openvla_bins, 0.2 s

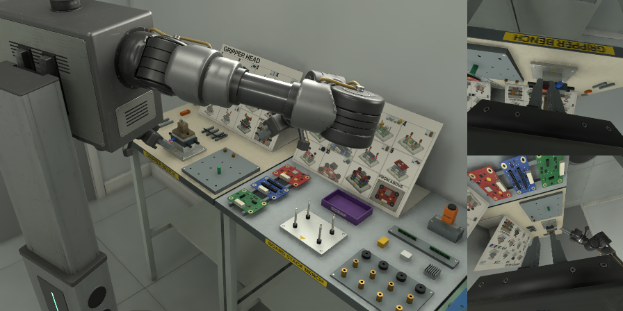R 95 -63 1321, -45 31 84, -75 37 -54, 21. L -234 -40 1616, 55 34 77, -60 -48 64, 11. Base. Camera 1774, -1 -84 -54

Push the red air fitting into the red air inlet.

128 128 128 128 128 128 49 132 133 140 121 123 117 1 128 128 128
